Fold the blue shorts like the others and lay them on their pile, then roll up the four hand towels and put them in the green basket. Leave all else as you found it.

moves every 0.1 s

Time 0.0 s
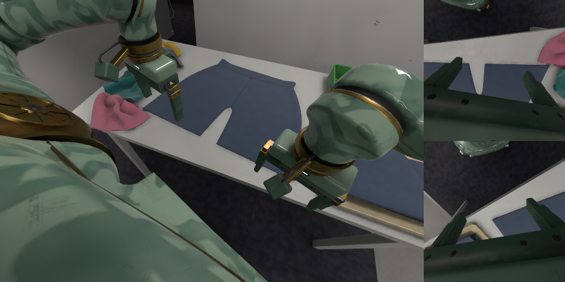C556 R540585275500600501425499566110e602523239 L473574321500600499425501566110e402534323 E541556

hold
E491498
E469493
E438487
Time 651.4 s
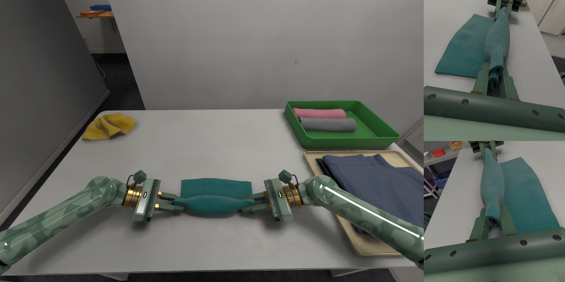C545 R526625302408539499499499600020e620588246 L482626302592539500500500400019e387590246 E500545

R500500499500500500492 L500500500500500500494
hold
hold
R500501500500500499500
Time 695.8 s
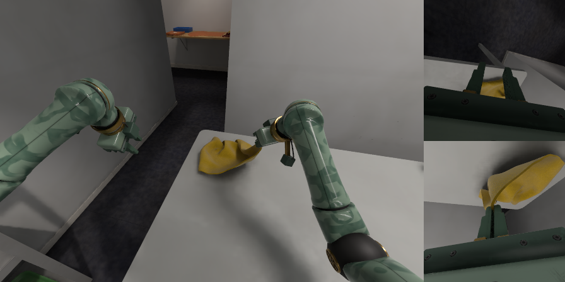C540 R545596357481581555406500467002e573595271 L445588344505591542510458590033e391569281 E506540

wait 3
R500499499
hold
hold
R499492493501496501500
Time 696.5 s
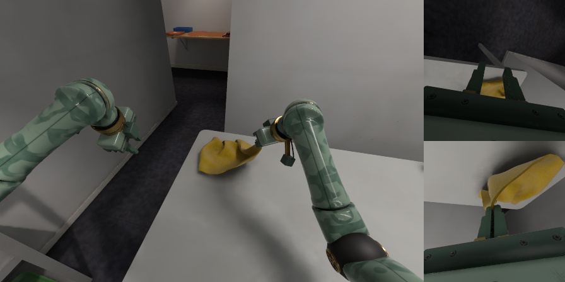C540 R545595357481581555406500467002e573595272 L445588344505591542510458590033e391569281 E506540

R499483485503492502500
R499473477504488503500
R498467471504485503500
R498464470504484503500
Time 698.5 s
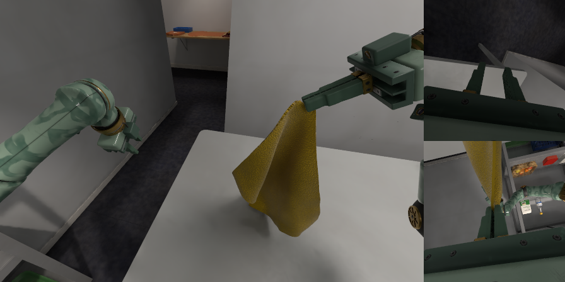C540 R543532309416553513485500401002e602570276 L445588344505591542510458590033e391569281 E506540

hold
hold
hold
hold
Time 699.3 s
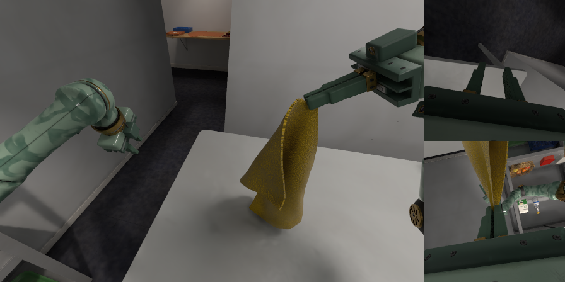C540 R543532309416553512486500401002e602569276 L445588344505591542511458590033e391569281 E506540

hold
hold
hold
hold
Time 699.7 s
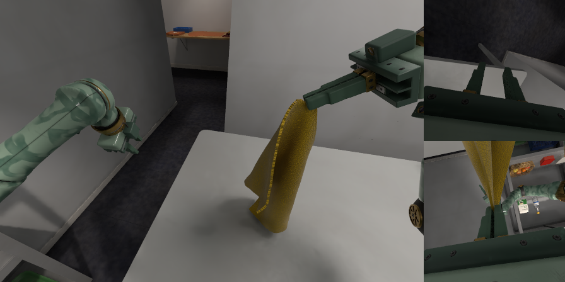C540 R542532308416553512486500401002e602570276 L445588344505591542510458590033e391569281 E506540

hold
hold
E491502
E472505
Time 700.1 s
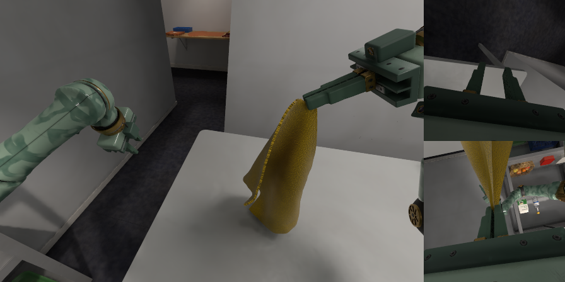C540 R542532309416553511487500401002e602569277 L445588344504591542510458590033e391569280 E506540

E454508
E451508
hold
hold
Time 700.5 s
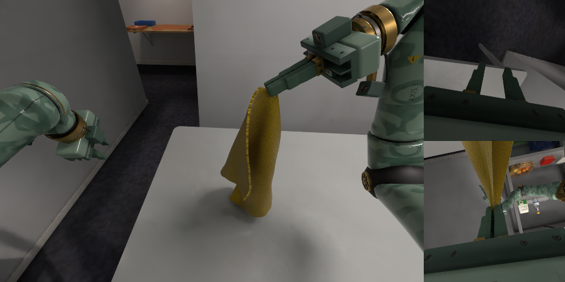C542 R526531315415553496505500400002e591569294 L424587332497591542494458590033e383569259 E495542

hold
hold
hold
hold
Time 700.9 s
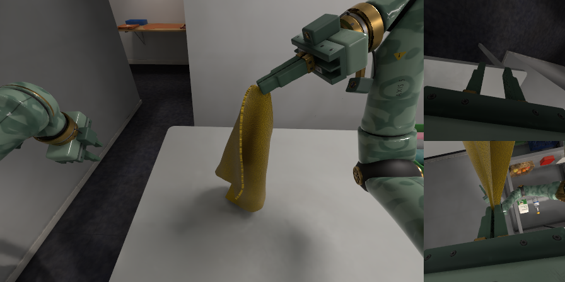C542 R524531315415553494507500400002e590569296 L422587330496591542492458590033e382569257 E494542

hold
hold
hold
hold
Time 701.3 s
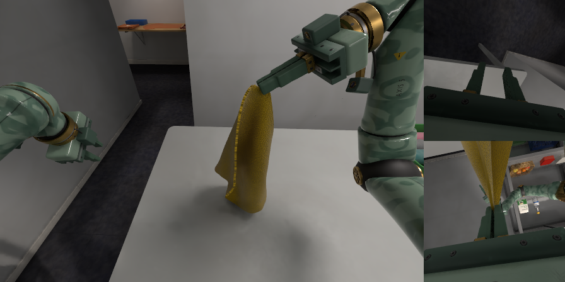C542 R524531315415553494507500400002e590569296 L422587330496591542492458590033e382569257 E494542

hold
hold
hold
hold
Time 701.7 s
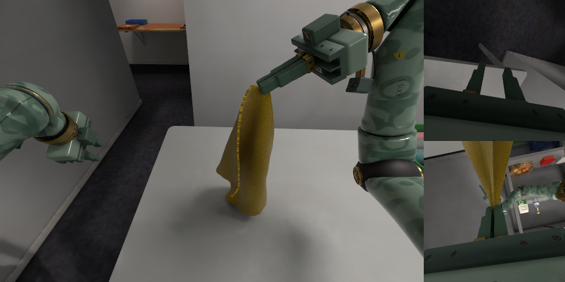C542 R524531315415553494507500400002e590569296 L422587330496591542492458590033e382569257 E494542

hold
hold
hold
hold
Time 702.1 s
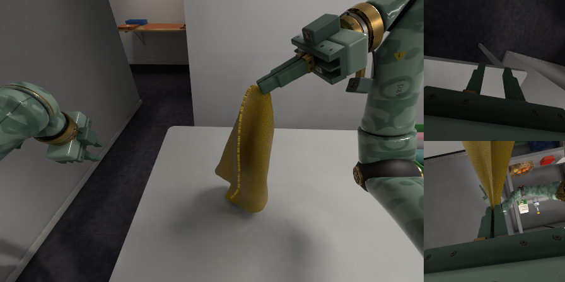C542 R524531315415553494507500400002e590569296 L422587330496591542492458590033e382569257 E494542

hold
hold
hold
hold
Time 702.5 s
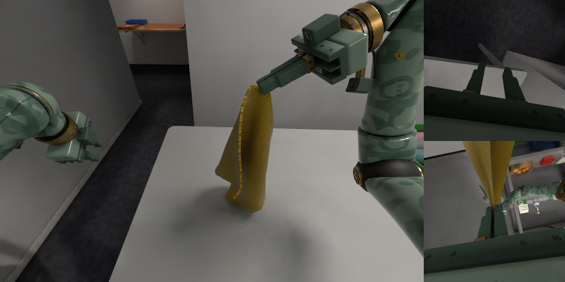C542 R524531315415553494507500400002e590569296 L422587330496591542492458590033e382569257 E494542

hold
hold
hold
hold
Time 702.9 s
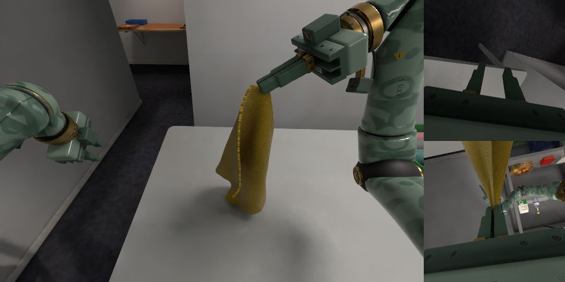C542 R524531315415553494507500400002e590569296 L422587330496591542492458590033e382569257 E494542

hold
hold
hold
hold
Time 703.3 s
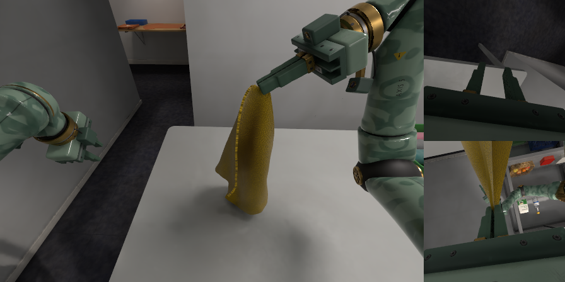C542 R524531315415553494507500400002e590569296 L422587330496591542492458590033e382569257 E494542

hold
hold
hold
hold
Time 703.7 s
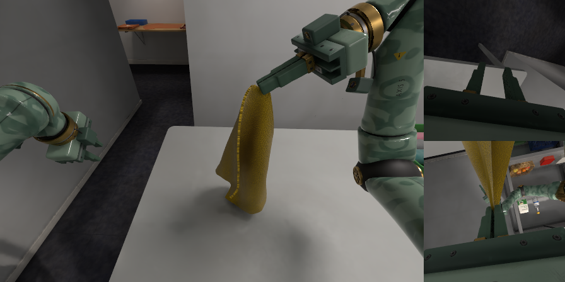C542 R524531315415553494507500400002e590569296 L422587330496591542492458590033e382569257 E494542

hold
hold
hold
hold
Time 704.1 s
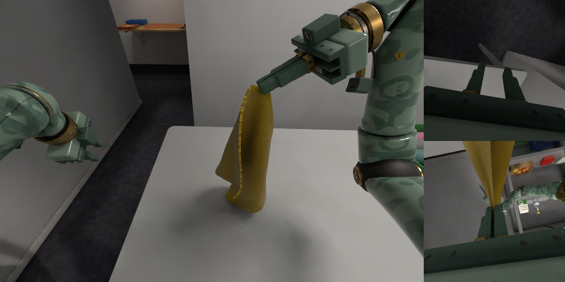C542 R524531315415553494507500400002e590569296 L422587330496591542492458590033e382569257 E494542

hold
hold
hold
hold
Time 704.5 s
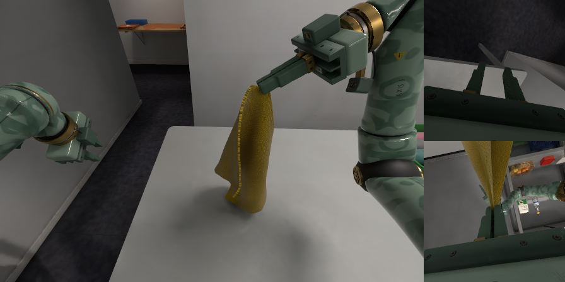C542 R524531315415553494507500400002e590569296 L422587330496591542492458590033e382569257 E494542

hold
hold
hold
hold
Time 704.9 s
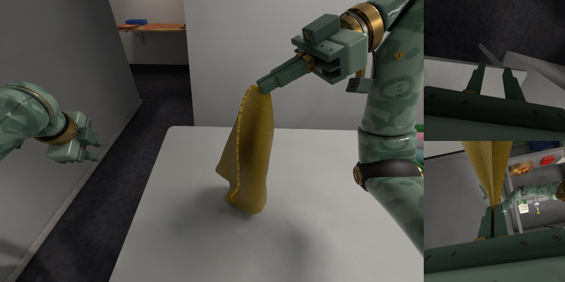C542 R524531315415553494507500400002e590569296 L422587330496591542492458590033e382569257 E494542

hold
hold
hold
hold
